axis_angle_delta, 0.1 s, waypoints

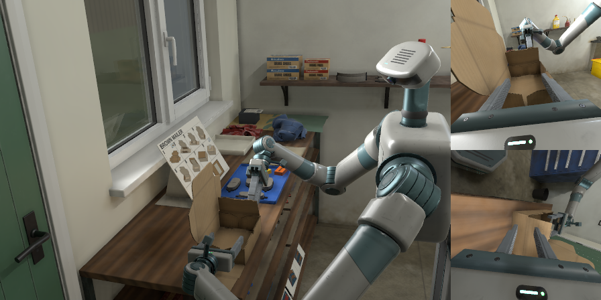R 542 -137 82, 2 78 -63, 3 63 78, 45. L 576 63 69, 0 -99 -13, -100 0 0, 87. Base. Camera 164 1217 821, 31 -89 -34, -95 -31 -6

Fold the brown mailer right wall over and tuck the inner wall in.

right position: 0.2 1.9 0.1; rotation: -1.00 0.01 -0.01 8.0; gripper: 4.5
left position: 0.1 0.1 -1.6; rotation: 0.65 0.41 0.64 1.0; gripper: 8.9
base: 0.0 0.0 0.0
